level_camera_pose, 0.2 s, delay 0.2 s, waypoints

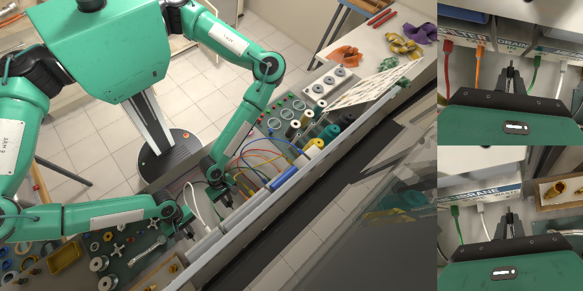R -114 828 41, 31 87 -38, -78 0 -63, 15. L 36 827 158, 31 86 -40, -79 0 -61, 15. Base. Camera 923, 0 89 45, 100 0 0
R471707260531587462422500437015 L509707289531586460421500439015 B500500500

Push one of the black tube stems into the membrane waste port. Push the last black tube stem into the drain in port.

R473708259531587462422500437000 L510708288531586460421500439000
